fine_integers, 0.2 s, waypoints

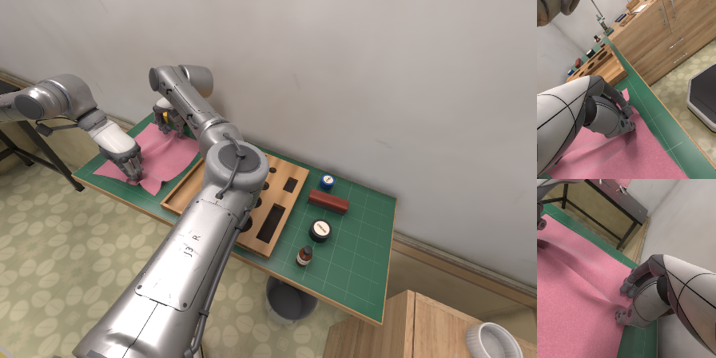R 696 175 25, 0 1 -100, 3 100 1, 31, tips 15 27 135, 25 74 135, 7 74 135, -11 43 72. L 506 170 17, 0 -3 -100, 2 100 -3, 0, tips 17 -44 135, 25 -65 133, 7 -55 136, -11 -47 60. Base. Camera 252 -315 574, 59 19 -78, 41 -91 9
69588,17524,2501,-461,-31410,-221,3056,1467,2711,13454,2538,7412,13515,685,7363,13501,-1100,4318,7152,50559,17030,1703,378,31391,-447,0,1744,-4425,13483,2455,-6509,13309,672,-5451,13643,-1078,-4683,6030,0,0,0

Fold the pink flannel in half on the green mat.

69670,17452,1574,-459,-31405,-223,3051,1483,2674,13386,2558,7440,13500,673,7380,13489,-1099,4318,7163,50581,16972,1444,381,31432,-454,0,2143,-7625,11983,2399,-6096,13185,503,-3723,12723,-1077,-4691,6033,2,-1,-1
